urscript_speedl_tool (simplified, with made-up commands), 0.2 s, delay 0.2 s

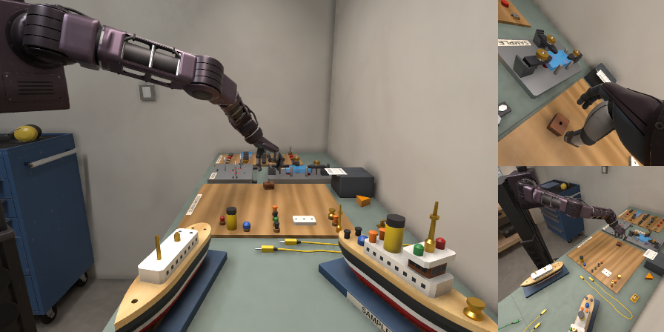R 67 269 987, 2 100 0, 99 -2 16, 51, tips 13 8 104, 20 71 106, 5 72 106, -9 34 55, -18 33 50. Base. Camera 357, 0 26 97, 100 1 0

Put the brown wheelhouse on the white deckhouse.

speedl(in_tool([0.009, 0.001, 0.064, 0.00, 0.00, 0.00]), a=5)
rq_move(92)
set_thumb([0.000, 0.000, 0.000])
set_index([0.000, 0.000, 0.000])
set_middle([0.000, 0.000, 0.000])
set_ring([0.000, 0.000, 0.000])
set_little([0.000, 0.000, 0.000])
set_base([0.000, 0.000, 0.00])
